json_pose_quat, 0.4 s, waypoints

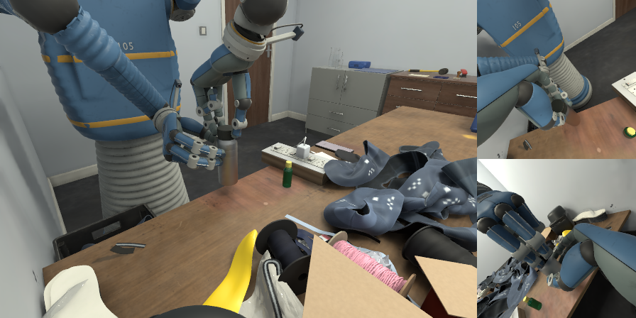R 620 49 136, 78 54 -32, 57 -82 0, 46, tips 29 32 198, 41 106 199, 11 103 198, -19 69 90. L 631 65 208, 1 0 -100, 99 10 1, 40, tips 30 -39 198, 41 -105 200, 11 -104 200, -19 -70 90. Camera 1138 -318 429, -68 58 -45, 65 76 -1
{"right": {"position": [0.620, 0.049, 0.136], "rotation": [0.173, -0.777, -0.241, -0.555], "gripper": 0.046, "thumb": [0.029, 0.032, 0.198], "index": [0.041, 0.106, 0.199], "middle": [0.011, 0.103, 0.198], "ring": [-0.019, 0.069, 0.090]}, "left": {"position": [0.631, 0.065, 0.208], "rotation": [0.006, 0.671, 0.742, 0.003], "gripper": 0.040, "thumb": [0.030, -0.039, 0.198], "index": [0.041, -0.105, 0.200], "middle": [0.011, -0.104, 0.200], "ring": [-0.019, -0.070, 0.090]}}

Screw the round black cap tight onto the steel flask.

{"right": {"position": [0.620, 0.050, 0.137], "rotation": [0.181, -0.771, -0.245, -0.559], "gripper": 0.001, "thumb": [0.030, 0.066, 0.191], "index": [0.040, 0.090, 0.195], "middle": [0.010, 0.095, 0.195], "ring": [-0.018, 0.069, 0.090]}, "left": {"position": [0.630, 0.065, 0.207], "rotation": [0.002, 0.769, 0.639, 0.001], "gripper": 0.025, "thumb": [0.023, -0.071, 0.189], "index": [0.039, -0.086, 0.194], "middle": [0.011, -0.092, 0.195], "ring": [-0.018, -0.069, 0.090]}}
